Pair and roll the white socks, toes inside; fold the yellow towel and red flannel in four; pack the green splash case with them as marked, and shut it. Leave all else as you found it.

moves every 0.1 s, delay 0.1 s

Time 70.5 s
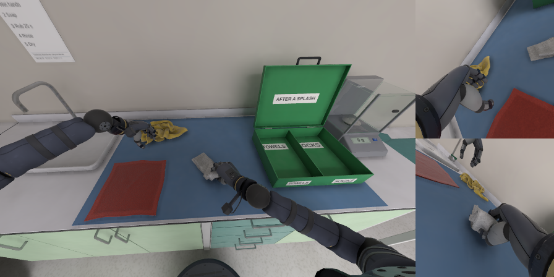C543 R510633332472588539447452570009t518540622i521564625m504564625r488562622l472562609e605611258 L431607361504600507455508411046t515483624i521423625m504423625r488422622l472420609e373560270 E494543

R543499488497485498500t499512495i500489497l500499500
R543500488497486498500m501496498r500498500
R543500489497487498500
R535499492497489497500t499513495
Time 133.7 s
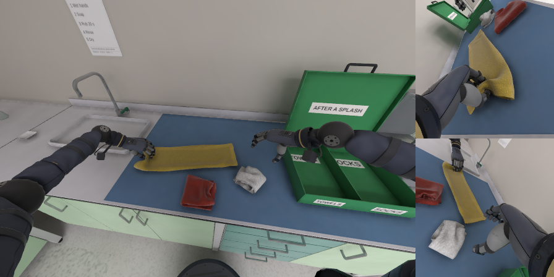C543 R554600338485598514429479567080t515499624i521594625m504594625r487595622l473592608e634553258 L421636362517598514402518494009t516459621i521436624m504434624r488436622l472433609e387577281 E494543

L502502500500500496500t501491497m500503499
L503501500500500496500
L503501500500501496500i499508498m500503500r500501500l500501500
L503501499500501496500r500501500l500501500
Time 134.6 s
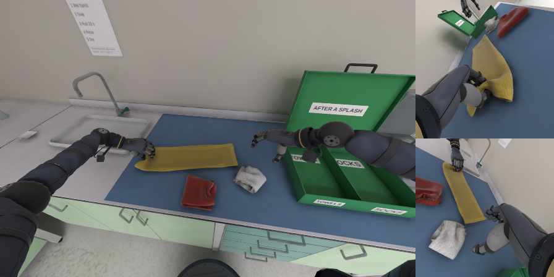C543 R555599338485598514429479567080t515499624i521594625m504594625r487595622l473592608e634553258 L422636362525596514404526494007t516459621i521438625m504437624r488440622l472438609e388579282 E494543

Lt501488496r500501500
hold
Li500510497r500501500l500501500
Li500511497m501505499r500502500
Lt501487495
Ll501501500
Li500511496m500505498
Ll500501500
hold
L502498500
L504493500
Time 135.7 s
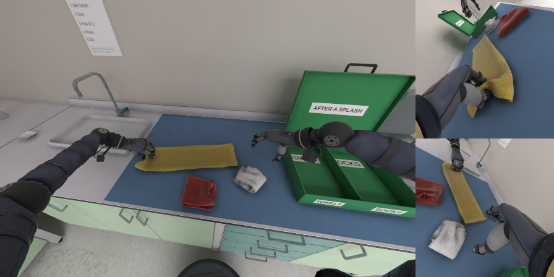C543 R555599338485598514429479567080t515499624i521594625m504594625r487595622l473592608e634553258 L422636362525596514404526494006t517459622i522438625m504438625r488442622l472440609e388579282 E494543

L505485500
R500500500 L505477500t500492498i499508498m500503499r500501500e492489498
L506474500t499498500i499505499m500501500e492487498
L506475500t499497499m500502499l500501500e494489499
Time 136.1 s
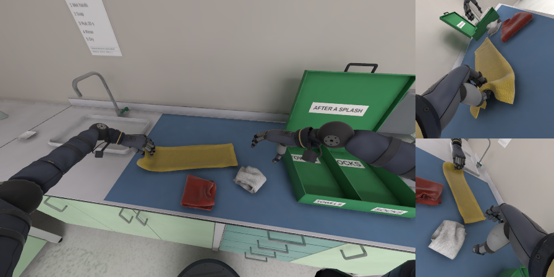C543 R554599338485598514429479567080t515499624i521594625m504594625r487595622l473592608e634553258 L424628362525596514404526494007t516459623i521438626m504438625r488442622l472440609e386576281 E494543

L505482500i500507498r500502499
L503489500499500499500t500495498l500501500
L501494500
L500498500
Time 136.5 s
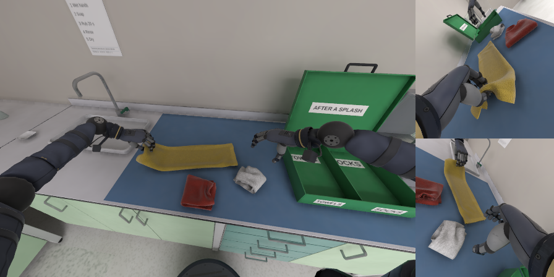C543 R554599338485598514429479567080t515499624i521594625m504594625r487595622l473592608e634553258 L426621362525596513404526494007t516461623i521439625m504438625r488444621l472441609e384573281 E494543

hold
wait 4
L506495500501500502500
L514489501501500504500
L524481501501500508500
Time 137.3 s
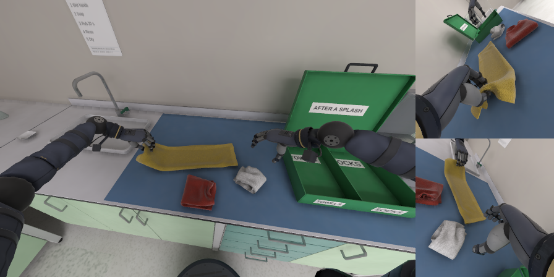C543 R554599338485598514429479567080t515499624i521594625m504594625r487595622l473592608e634553258 L427621362524596514403525494007t516461623i522439625m504438625r488444621l472442609e384572280 E494543

L533475502501500511500
L539471502501499512500e505477512
L542473502501499512500e510475516
L544477502502500511500
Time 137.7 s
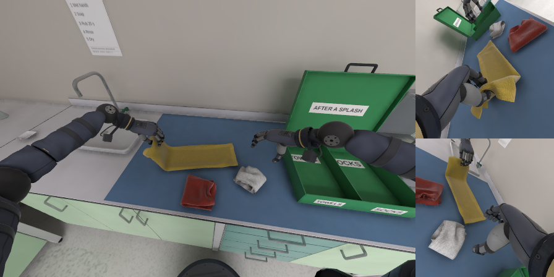C543 R554599338485598514429479567080t515499624i521594625m504594625r487595622l473592608e634553258 L440611363510598515401511494008t516461623i522440625m504438625r488444621l472442609e385565284 E494543

L546482503502500510500
L548486502502500510500
L549490502502501509500
L549494502502501509500e533485522
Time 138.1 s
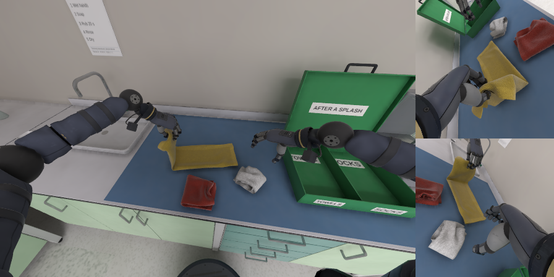C543 R554600338485598514429479567080t515499624i521594625m504594625r487595622l473592608e634553258 L462602364492598518400493494007t516462623i522440625m504439625r488444621l472442609e397556295 E494543

L549499503502500509500e536484521
L549506503503500509500t500493498m500502500
L549511502502501509500
L548513502502501509500
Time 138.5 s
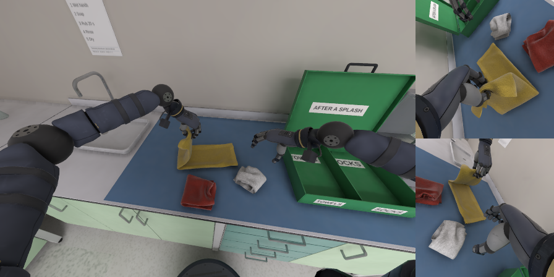C543 R554599338485598514429479567080t515499624i521594625m504594625r487595622l473592608e634553258 L480602365480596521402481494007t516461623i522440625m504439625r488444621l472442609e410551302 E494543

L546517502502500508500t500491497i499506498m500503499
L541520502502500507500t501489496i499507498l500501500e547502510
L536524501502501507500t501487495i499509497m500504498e544504506
R500500500500499500500 L533526502502501506500t501485494i499510497e543511503
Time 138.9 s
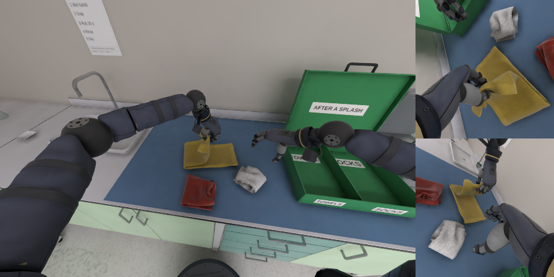C543 R554599338485598514429479567080t515499624i521594625m504594625r487595622l473592608e634553258 L500609366468592523405468494005t516460623i521440625m504440625r488444621l472442609e431552308 E494543

L531527501502501505500t502484493i499511496m500504498e539521499
R499500500 L527526501502501504500
L523523501501501504500t501488495i500509497m500503499
L517519501501500504500t502487494i500510496
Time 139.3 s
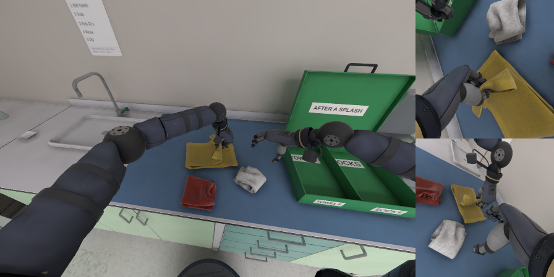C543 R554600338485598514428479566080t515499624i521594625m504594625r487595622l473592608e634553258 L514623367460588526409460495002t515458622i520440625m504441624r488444621l472442609e453560307 E494543

L513516500501500503500t502485494i500511496
L509511500t501488495i500510497r500501500
L505506500t500495498i500506498m500501500
L502503500t500497499
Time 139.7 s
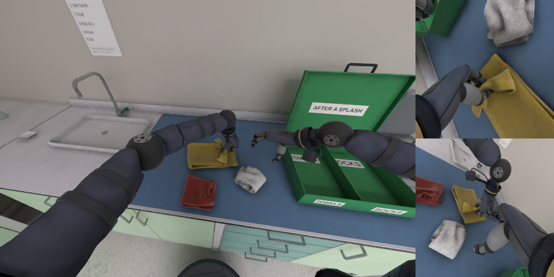C543 R554600338484598514428479566080t515499624i521594625m504594625r487595622l473592608e634553258 L519628368457586526410456494002t516457622i521440625m504441624r488444621l472442609e460563306 E494543

Li499505498
hold
hold
L499500500500500501500t501497499i500503499m500499500r500499500l500499500
Lt500505501i500498500m500495500r500493501l500493501
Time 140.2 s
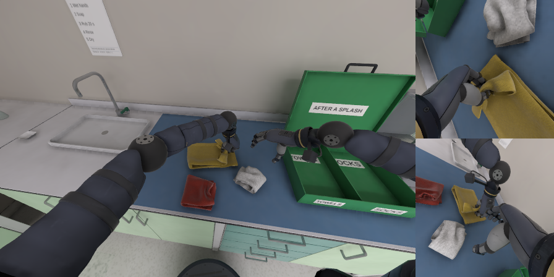C543 R554600338484598514428479566080t515499624i521594625m504594625r487595622l473592608e634553258 L520629368457586526410456494003t515459623i521441625m504441625r488445621l472442609e461563305 E494543

Lt500514502i500491501m500491501r500491500l500489501
Lt500517502i500489501m500490501r500487500l501487500
Lt500514500i500492500l501492499
Lt500507500r500494500l500495499
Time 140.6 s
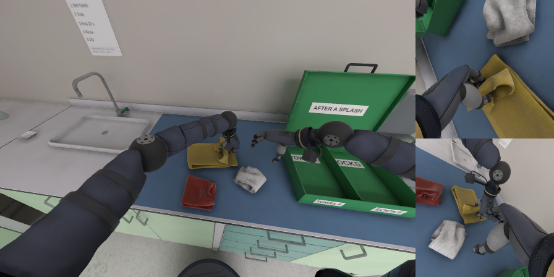C543 R554600338484598514428479566080t515499624i521594625m504594625r487595622l473592608e634553258 L520629368456586526410456494030t515475625i521431626m504430626r487432622l473429609e461563305 E494543

Lt500502500l500498500
hold
L502499500i500499500r500499500l500499500
L504498500500500499500
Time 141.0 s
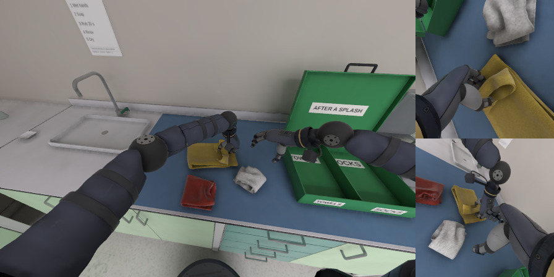C543 R554600338484598514428479566080t515499624i521594625m504594625r487595622l473592608e634553258 L520629368456586526410456494033t515477624i521430625m504429626r487429622l473427609e461563305 E494543

L509496500500500498500t500503500i500497500m500498500r500497500l500497500
L514494501500500497500
L518491501501500496500t500504500i500496500m500496500r500496500l500496500
L519490501501500495500
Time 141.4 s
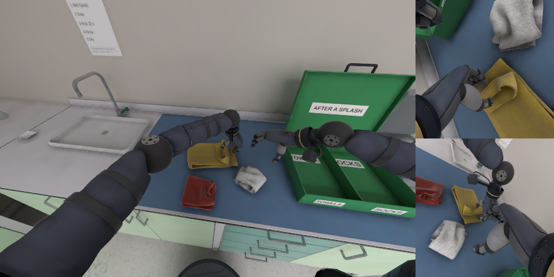C543 R554600338485598514428479566080t515499624i521594625m504594625r487595622l473592608e634553258 L526627368460588527409460494038t515480625i521426625m504427626r487426622l472424609e466563304 E494543

L519488501501500493500t500503500i500497500m500497500r500497500l500497500
L520486501501500491500
L519482501500501490500t500502500m500498500r500498500
L515478501500501489500i500499500l500499500
